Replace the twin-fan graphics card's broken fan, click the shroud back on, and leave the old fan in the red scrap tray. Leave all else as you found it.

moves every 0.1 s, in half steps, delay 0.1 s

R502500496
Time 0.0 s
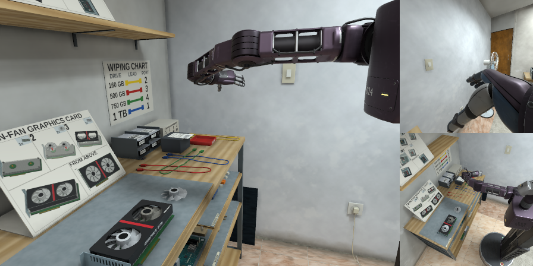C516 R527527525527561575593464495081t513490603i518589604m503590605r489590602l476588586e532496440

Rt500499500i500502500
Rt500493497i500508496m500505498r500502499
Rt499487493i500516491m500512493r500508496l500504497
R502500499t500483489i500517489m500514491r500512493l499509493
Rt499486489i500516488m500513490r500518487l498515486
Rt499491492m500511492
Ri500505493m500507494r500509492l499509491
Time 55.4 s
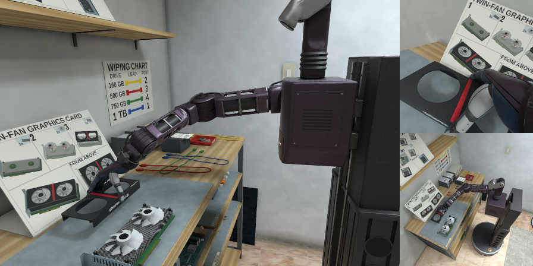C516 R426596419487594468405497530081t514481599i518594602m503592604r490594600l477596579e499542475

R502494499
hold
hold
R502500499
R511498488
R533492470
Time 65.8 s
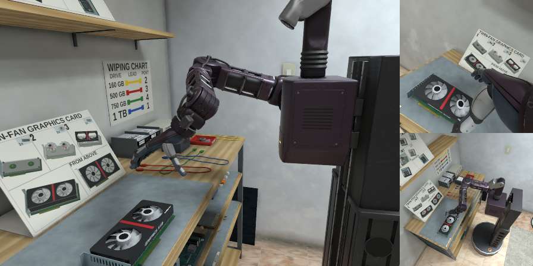C516 R471567395489596476404497529081t513472592i517607592m503607593r489608591l475603572e501512465

hold
hold
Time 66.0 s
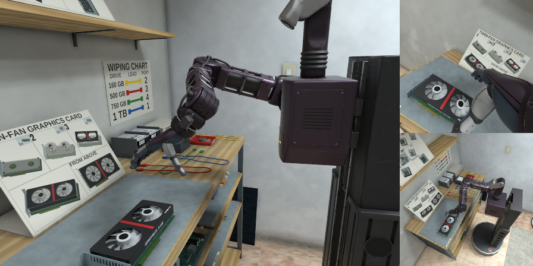C516 R471567395489596476404497529081t513472592i517607592m503607593r489608591l475603572e501512465

done
